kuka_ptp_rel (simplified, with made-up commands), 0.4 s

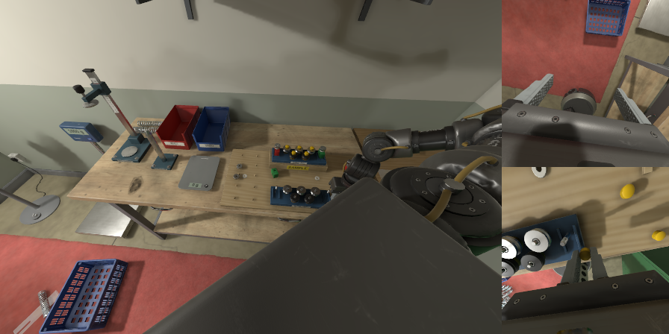R joints 80 97 -120 127 -55 -22 -30, 186 -523 72, 1 0 -100, -62 -79 -1, 19. L joints -69 125 14 45 -49 47 142, 445 758 215, 2 1 -100, 79 -61 1, 110. Torso joints 908. Base. Head -32 52. Camera 87 -40 702, 54 -33 -77, -54 -84 -1

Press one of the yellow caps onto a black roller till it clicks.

R: PTP_REL {A1 1.00, A2 -13.45, A3 5.40, A4 6.60, A5 -9.35, A6 -1.25, A7 22.20}
R: GRIP(9.4)
L: PTP_REL {A1 0.07, A2 0.00, A3 -0.01, A4 0.02, A5 -0.02, A6 -0.02, A7 0.00}
